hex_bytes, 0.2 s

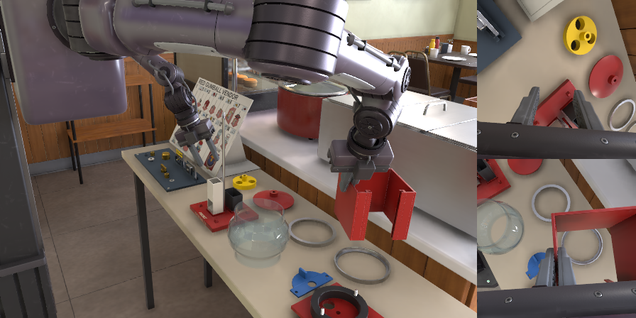R 234 384 771, -4 89 46, 100 1 6, 4. L -88 499 1170, 41 91 -2, 90 -41 -18, 46. Base. Camera 618, 1 39 92, 100 -1 0

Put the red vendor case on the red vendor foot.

9F46B17C274E7F4928FEE9016C07D97AE964AD995C800800800
